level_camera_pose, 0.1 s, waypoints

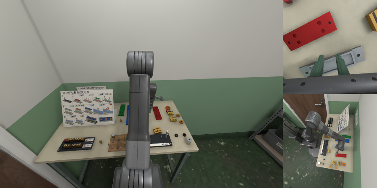R 74 602 638, -1 100 0, -23 0 -97, 28. Base. Camera 678, 0 56 83, 100 0 0
R519650409499600500477500403028 B500500500

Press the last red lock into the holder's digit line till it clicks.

R531651415500600500479500402028
